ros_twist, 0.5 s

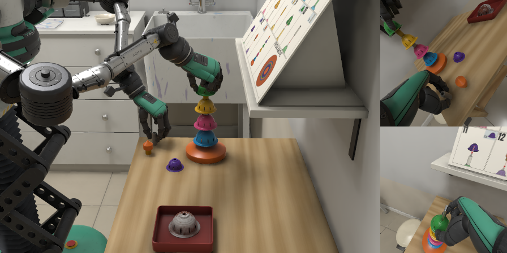R 587 5 214, 0 43 -90, 100 0 0, 24, tips 15 20 124, 15 72 126, 6 45 63, -10 43 56, -22 42 51. L 429 64 31, 1 1 -100, -94 35 -1, 16, tips 15 -31 125, 24 -62 126, 6 -63 126, -10 -40 66, -21 -39 60. Base. Camera 590 -1102 653, -4 89 -45, 100 4 -1

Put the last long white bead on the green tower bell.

right_twist: {linear: {x: 0.001, y: 0.000, z: -0.002}, angular: {x: 0.00, y: 0.00, z: 0.00}}
right_gripper: {position: 0.029}
right_thumb: {thumb_x: 0.000, thumb_y: -0.024, thumb_z: 0.003}
right_index: {index_x: -0.003, index_y: 0.024, index_z: 0.004}
right_middle: {middle_x: 0.000, middle_y: 0.000, middle_z: 0.000}
right_ring: {ring_x: 0.000, ring_y: 0.000, ring_z: 0.000}
right_little: {little_x: 0.000, little_y: 0.000, little_z: 0.000}
left_twist: {linear: {x: 0.000, y: 0.000, z: 0.000}, angular: {x: 0.00, y: 0.00, z: 0.00}}
left_gripper: {position: 0.000}
left_thumb: {thumb_x: 0.002, thumb_y: -0.016, thumb_z: -0.003}
left_index: {index_x: -0.001, index_y: 0.015, index_z: -0.002}
left_middle: {middle_x: 0.000, middle_y: 0.011, middle_z: -0.001}
left_ring: {ring_x: 0.000, ring_y: 0.000, ring_z: 0.000}
left_little: {little_x: 0.000, little_y: 0.000, little_z: -0.002}
cmd_vel: {linear: {x: 0.000, y: 0.000}, angular: {z: 0.000}}
